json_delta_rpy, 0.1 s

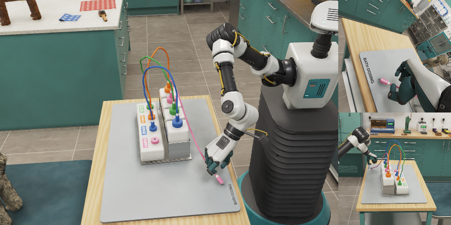R 496 -455 910, -10 -7 -99, 65 -76 -1, 13, tips 17 28 107, 17 67 108, 7 44 74, -10 41 66, -21 39 59. Base. Camera 1343 -591 1741, -82 -3 -57, -1 100 -3

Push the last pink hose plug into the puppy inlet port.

{"arm": {"position": {"x": 0.7, "y": -0.2, "z": -1.4}}}
